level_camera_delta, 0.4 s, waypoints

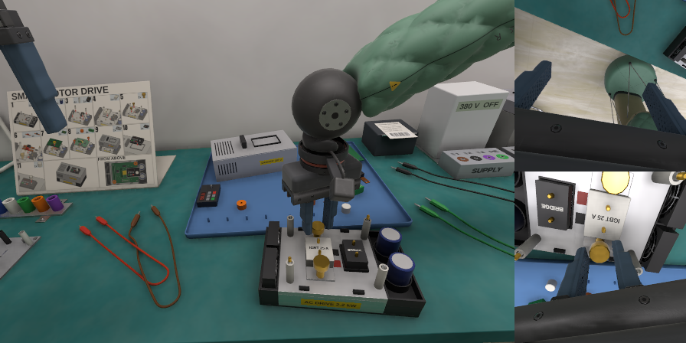R 82 315 324, 0 100 0, -96 0 -28, 29. L -255 68 215, 0 100 0, 99 0 16, 110. Camera 1251, -4 53 85, 100 7 0

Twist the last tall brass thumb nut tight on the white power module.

R501500501500400500500 L500500500500500500500
